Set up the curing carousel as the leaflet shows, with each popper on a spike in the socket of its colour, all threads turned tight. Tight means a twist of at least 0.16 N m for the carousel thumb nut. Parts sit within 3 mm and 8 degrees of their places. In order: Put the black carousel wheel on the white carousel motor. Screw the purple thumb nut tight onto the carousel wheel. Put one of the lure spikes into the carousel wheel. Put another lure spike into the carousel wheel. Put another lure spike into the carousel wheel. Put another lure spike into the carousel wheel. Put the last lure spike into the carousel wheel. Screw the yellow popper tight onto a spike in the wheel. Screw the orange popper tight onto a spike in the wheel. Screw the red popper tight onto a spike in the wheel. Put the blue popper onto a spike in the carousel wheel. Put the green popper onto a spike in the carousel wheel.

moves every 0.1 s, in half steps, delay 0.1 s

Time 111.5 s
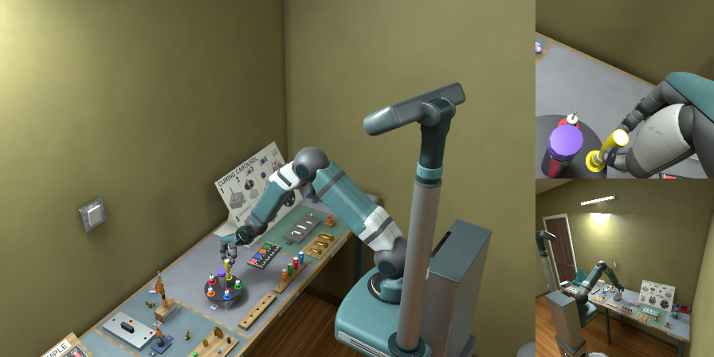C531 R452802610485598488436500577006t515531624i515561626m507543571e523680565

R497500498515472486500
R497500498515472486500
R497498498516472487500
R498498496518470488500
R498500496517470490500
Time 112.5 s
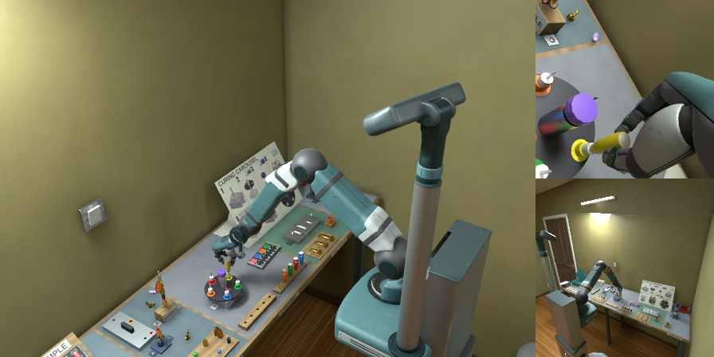C531 R451801609507598519405500533007t515531624i515561625m507543569e522680563

R501500496521474495500
R501500496522474496500
R501502496524474497500
R501502496524476497500
R503502495526476498500
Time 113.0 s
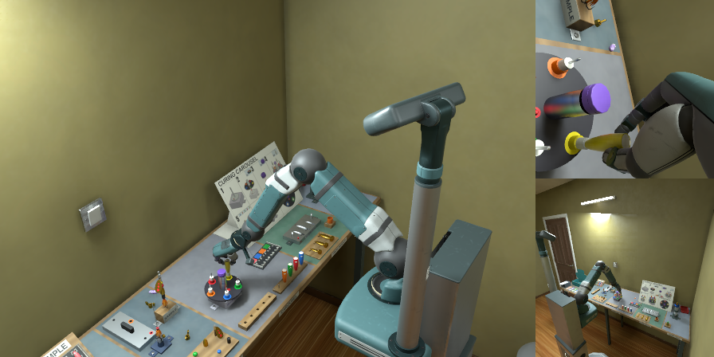C531 R451802609503591541400500508007t515531624i515561625m507543569e521680562

R502502497520482499500
R501500498510492500500
R500500500
hold
hold
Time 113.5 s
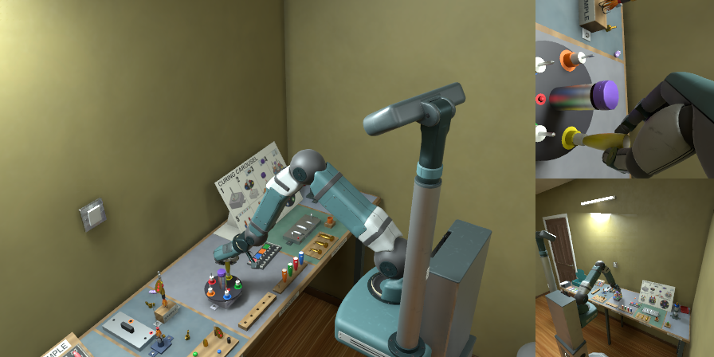C531 R452802609498586551400500497007t515531624i515561625m507543569e521680561

hold
R500498500t500502500i500499500
Rt500499500i500499500
R500498500500500500500t500498500i500502500
R500496500t500496500i500504500
R500478500t500496500i500505500
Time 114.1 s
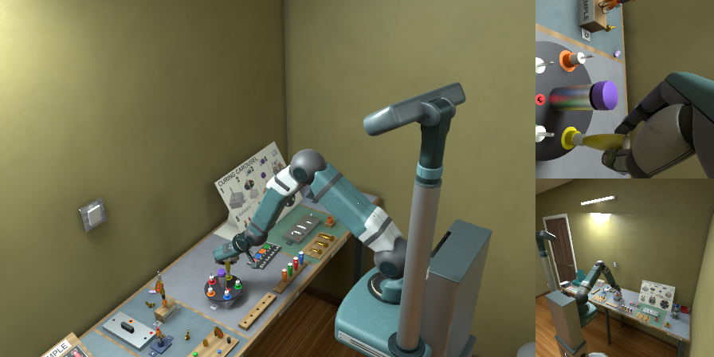C531 R452801609498586551400500497008t515529624i515561626m507543569e521680561

R503460499t500498500i499505500m500500501
R512456501497504501500t500499500m500500502
R522462503494508501500i500502500
R543476505493510500500m500500502
R563494507493514500500m500500502
